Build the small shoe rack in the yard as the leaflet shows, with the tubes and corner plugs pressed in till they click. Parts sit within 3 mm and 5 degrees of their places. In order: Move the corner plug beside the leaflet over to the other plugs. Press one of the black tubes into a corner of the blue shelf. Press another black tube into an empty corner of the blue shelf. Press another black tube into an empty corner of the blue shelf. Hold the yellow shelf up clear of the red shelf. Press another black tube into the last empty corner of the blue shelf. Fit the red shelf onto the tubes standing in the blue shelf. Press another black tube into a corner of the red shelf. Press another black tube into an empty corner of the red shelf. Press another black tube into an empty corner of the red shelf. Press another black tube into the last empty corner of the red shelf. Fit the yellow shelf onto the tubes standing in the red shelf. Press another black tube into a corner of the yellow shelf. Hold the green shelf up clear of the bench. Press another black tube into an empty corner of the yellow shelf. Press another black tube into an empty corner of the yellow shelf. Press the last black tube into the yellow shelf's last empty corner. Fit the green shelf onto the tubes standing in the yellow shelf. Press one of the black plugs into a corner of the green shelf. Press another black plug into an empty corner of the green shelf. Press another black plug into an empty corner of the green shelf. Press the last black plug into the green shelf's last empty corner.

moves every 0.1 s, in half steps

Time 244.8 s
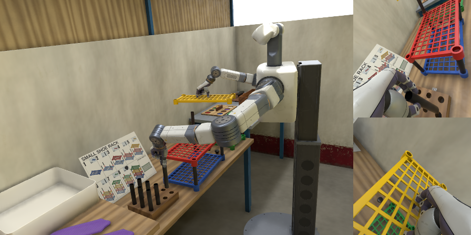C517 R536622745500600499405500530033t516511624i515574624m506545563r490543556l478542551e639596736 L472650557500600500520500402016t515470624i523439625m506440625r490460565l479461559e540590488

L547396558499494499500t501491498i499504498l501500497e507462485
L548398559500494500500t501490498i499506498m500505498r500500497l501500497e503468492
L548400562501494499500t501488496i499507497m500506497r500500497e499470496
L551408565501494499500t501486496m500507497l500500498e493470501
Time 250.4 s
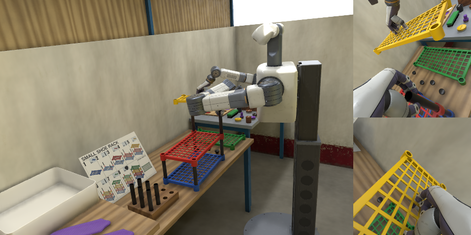C517 R536622745500600499405500530033t516512624i516575625m506545563r490543556l478542551e639596736 L557629666497600503544504410015t515470624i524440625m507441625r490457556l478459551e518586576

L501526499
L501518499
hold
hold
hold
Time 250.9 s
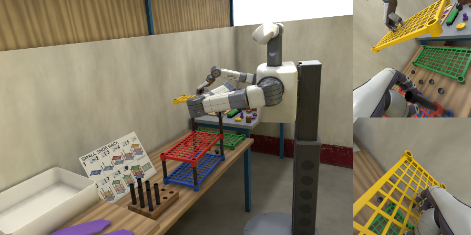C517 R536622745500600499405500530033t516512624i516575625m506545563r490543556l478542551e639596736 L558632666497600503544504410015t515470624i524440625m507441625r490457556l478459551e519589575

L500512500504500502500t501494499i500503499m500503499e499502496
L499528499508500503500t500499500i500501500m500501500
L500554497517500506500t500502500i500498500m500498500
L503578494520500506500t500503500i500497500m500496500
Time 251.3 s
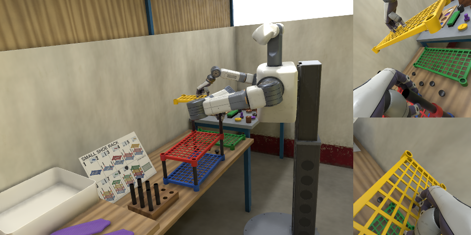C517 R537622745500600499405500530033t516512624i516575625m506545563r490543556l478542551e639596736 L557639666494599511544512411018t515472624i524438625m507440625r490457556l478459551e519592574

L503582494i500497500m500497500
L502570496e509542486
L500554497497500500500t500499500i500498500m500497500r500502502l500501502
L503548494494500497500t500499500r500502504l501503503
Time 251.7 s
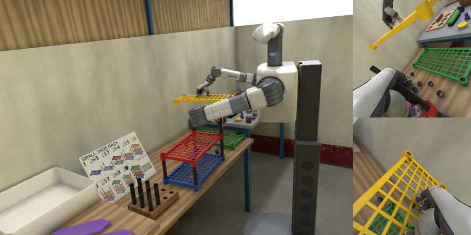C517 R537622745500600500405500530033t516512624i516575625m506545563r490543556l478542551e639596736 L558648666493599515543517411023t515473624i524435625m507436625r490458557l478459552e520600571

L502550493r500501504
Lr500500503l501501502
Lr500500502
Lt501499500
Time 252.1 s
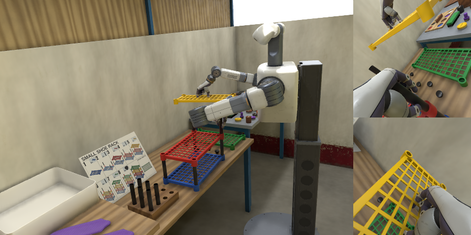C517 R537622745500600500405500530033t516512624i516575625m506545563r490543556l478542551e639596736 L558648666494599516543517411024t514473624i524435625m507435625r490459561l479461555e520600571

Rt500517499 Ll500499501
L499546493i500503501m500504501r500501505l500500505
L497536494494500500500t501500500
L499524496496500501500i500504500m500504500
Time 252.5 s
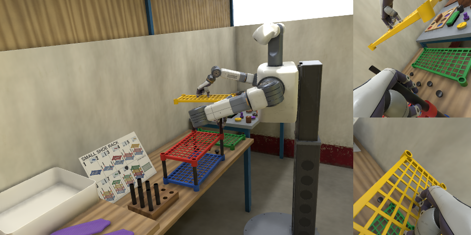C517 R537622745500600500405500530034t516511624i516575625m506545563r490543556l478542551e639596736 L558648666494599515543516411021t515473624i524437626m507438626r490460566l479461559e520600571

L497512497499500501500i500506500m500506500
L499502499i500506500m500506500
L500498497501500501500i500506500m500501500
L500496497t499499500i499503500m500502499
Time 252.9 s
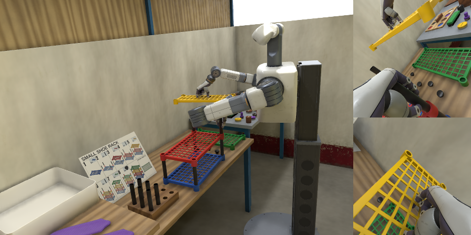C517 R536622745500600499405500530034t516511624i516575625m506545563r490543556l478542551e639597736 L557648666493599515543517411018t516474625i524442626m507441627r490460566l479461560e520600570

L500492497t500493499i499503499m499505498r500500499l500500499
L501490499t500487497i498505498m499507497r500500497l500500497e497488503
L500492500l501500497
Lt501487497i499506498m500506498r500500497
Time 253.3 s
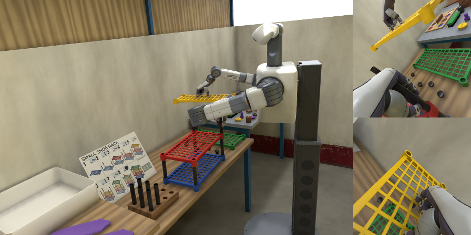C517 R536622745500600499405500530034t516511624i516575625m506545563r490543556l478542551e639596736 L558646666493599515543517411015t515473624i523443626m506442626r490460563l479461557e520599570

L500498500r500500497l501499497
Lr500500497
Lt500489497l500500498
L500502500t500495499i499503499m500503499r499500500l500501500
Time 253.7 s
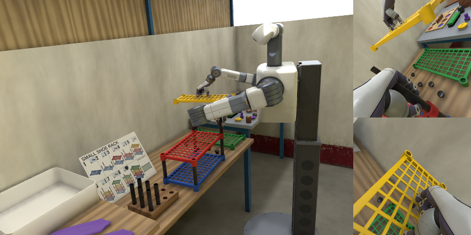C517 R536622745500600499405500530034t516511624i516575625m506545563r490543556l478542551e639596736 L557646666493599515543517411015t515473625i524443626m506442626r490460561l479460554e520599570

L500506500t500501500i500499500m500499500r500500502l500500502
Lt500502500i500497500m500497500l500500502
Lt500504500i500495500m500495500
L500486500499500499500t500509499i500485499m500486499r500500501l500500501
